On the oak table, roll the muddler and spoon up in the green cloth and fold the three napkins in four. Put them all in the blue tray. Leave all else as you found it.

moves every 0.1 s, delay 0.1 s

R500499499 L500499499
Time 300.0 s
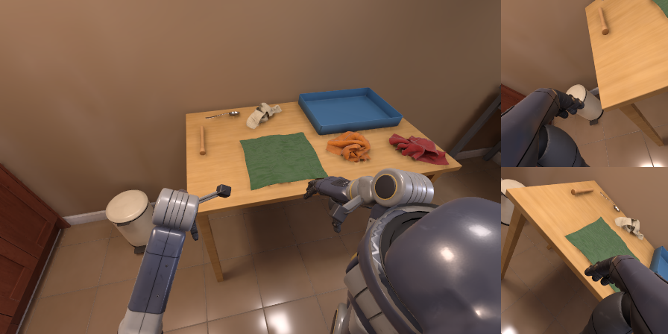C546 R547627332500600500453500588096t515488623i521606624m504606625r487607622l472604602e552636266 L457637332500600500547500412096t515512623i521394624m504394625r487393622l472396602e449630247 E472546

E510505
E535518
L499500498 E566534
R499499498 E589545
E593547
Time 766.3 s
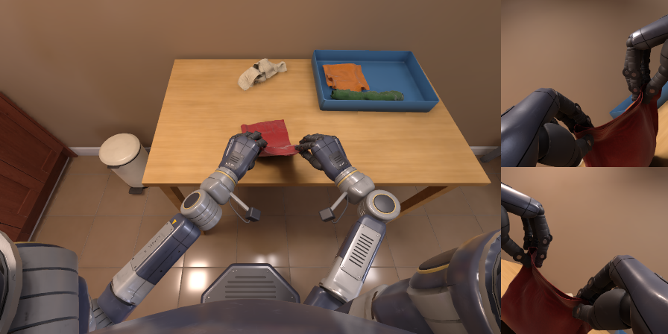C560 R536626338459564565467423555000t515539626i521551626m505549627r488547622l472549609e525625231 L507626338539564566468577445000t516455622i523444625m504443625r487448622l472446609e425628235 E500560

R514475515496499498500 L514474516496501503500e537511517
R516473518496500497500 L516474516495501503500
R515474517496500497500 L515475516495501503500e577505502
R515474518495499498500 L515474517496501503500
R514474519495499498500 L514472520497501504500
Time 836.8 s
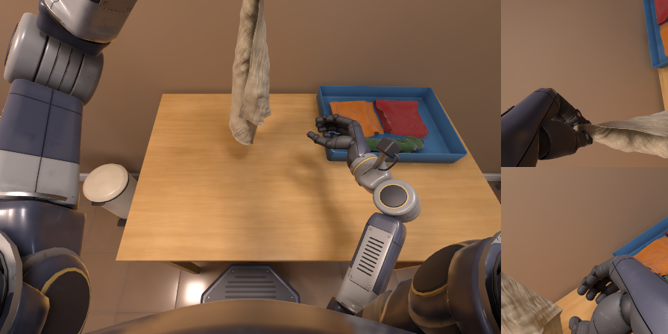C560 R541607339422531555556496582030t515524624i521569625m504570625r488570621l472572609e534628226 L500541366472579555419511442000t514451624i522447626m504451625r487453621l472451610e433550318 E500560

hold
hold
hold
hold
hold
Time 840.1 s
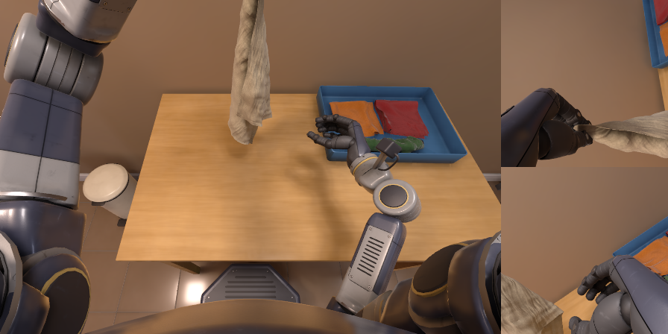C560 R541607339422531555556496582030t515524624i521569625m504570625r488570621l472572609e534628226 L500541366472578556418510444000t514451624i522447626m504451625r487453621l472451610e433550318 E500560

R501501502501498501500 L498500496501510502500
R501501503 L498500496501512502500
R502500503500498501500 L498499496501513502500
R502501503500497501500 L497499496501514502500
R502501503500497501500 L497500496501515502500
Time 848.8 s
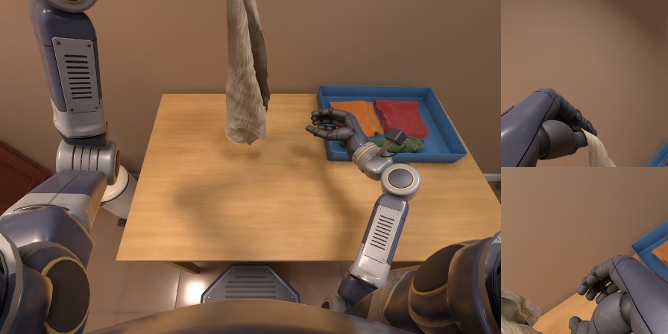C560 R541610346411521541542500591030t515524624i521569625m504570625r488570621l472572609e545631236 L495540358567566533466567434000t514452624i522448626m504451625r487453621l472451610e422593306 E500560

hold
hold
hold
hold
hold
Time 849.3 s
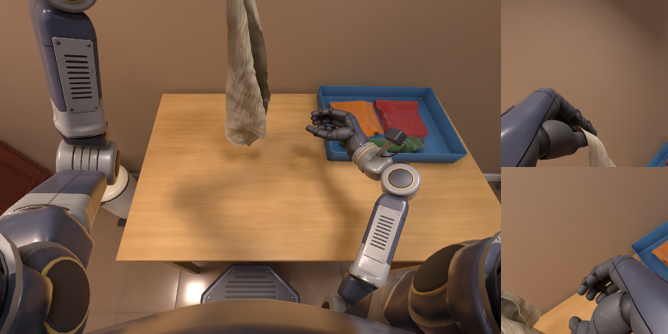C560 R541610346411521541542500591030t515524624i521569625m504570625r488570621l472572609e545631236 L495540358567566533466567434000t514452624i522448626m504451625r487453621l472451610e422593306 E500560

hold
hold
hold
hold
hold
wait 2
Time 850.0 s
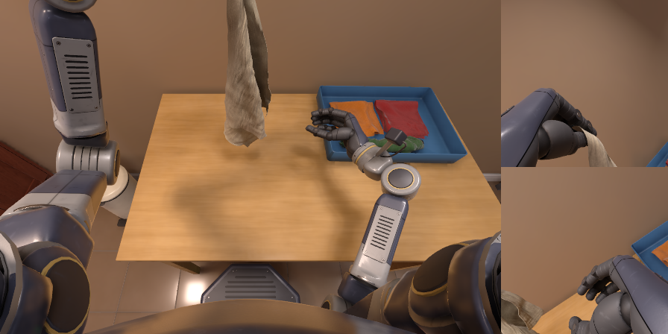C560 R541610346411521541542500591030t515524624i521569625m504570625r488570621l472572609e545631236 L495540358567566533466567434000t514452624i522448626m504451625r487453621l472451610e422593306 E500560

hold
hold
hold
hold
hold
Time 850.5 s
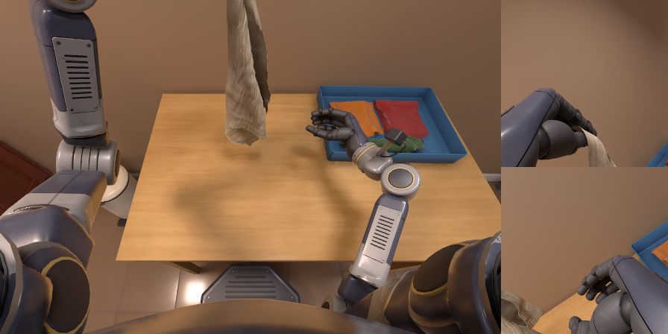C560 R541610346411521541542500591030t515524624i521569625m504570625r488570621l472572609e545631236 L495540358567566533466567434000t514452624i522448626m504451625r487453621l472451610e422593306 E500560

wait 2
R495497498500502501500
R489493498501504502500
R483491498502506503500
R480490497502507503500
R480490497501507503500
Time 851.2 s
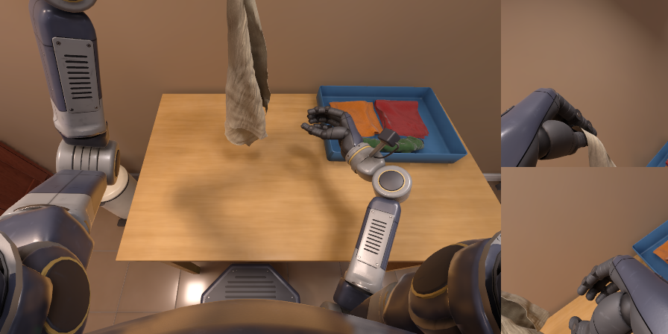C560 R537607346413518546547500588030t515524624i521569625m504570625r488570621l472572609e542630232 L495540358567566533466567434000t514452624i522448626m504451625r487453621l472451610e422593306 E500560

R481490498501508503500
R483491500502508502500
R484493502502507502500r500499500
R484494505501507502500t501505500i500498500m500499500
R484494507501507502500t500499500i501500500m500501500l500499500
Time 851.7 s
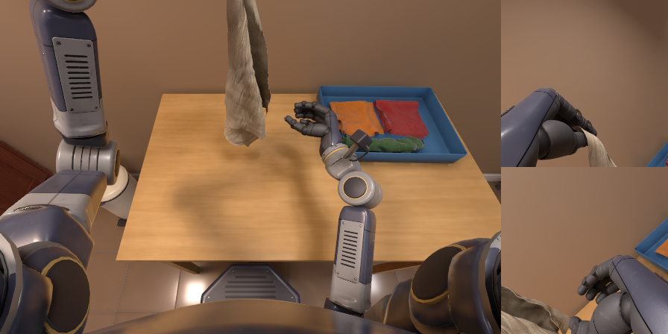C560 R527603347420513559559500581030t515524624i521569625m504570625r488570621l472572609e538628225 L495540359567566533466567434000t514452624i522448626m504451625r487453621l472451610e423593306 E500560

R485494508502507502500t500504500i500498500m500499500
R487495507502506501500t500499500i500499500m500501500
R491496505501504501500i499500500m500498500
R494497503500503501500i500501500
R497499501m500499500
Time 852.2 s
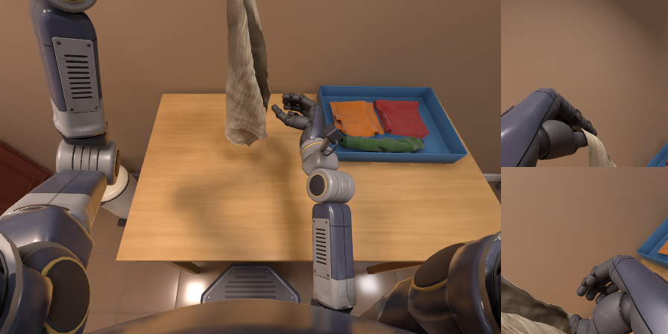C560 R519599352427509568568500573027t515526624i521567625m504570625r488569621l472571609e534627226 L495540359567566533466567434000t514452624i522448626m504451625r487453621l472451610e423593306 E500560

hold
hold
R501499499
R501499499
hold
hold
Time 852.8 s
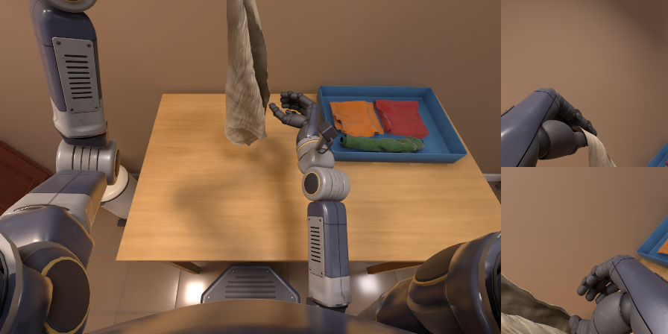C560 R518599353428509569569500572027t515526624i521568625m504569625r488569621l472571609e533627226 L495540359567566533466567434000t514452624i522448626m504451625r487453621l472451610e423593306 E500560

R498499500501501500500
R495499502501502500500
R493500504500504500500
R491499505500505500500
R491498506500505500500
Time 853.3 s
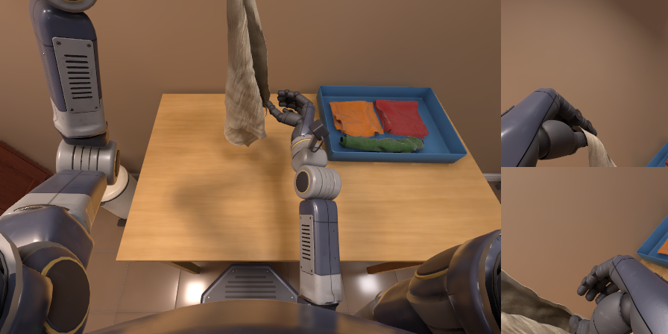C560 R516599354431509572572500569027t515526624i521568625m504569625r488569621l472571609e528626227 L495540359567566533466567434000t514452624i522448626m504451625r487453621l472451610e422593306 E500560

R492498506500505500500
R493499506500505500500
R495499506500506500500
R497500505500506500500
R497501505500506500500
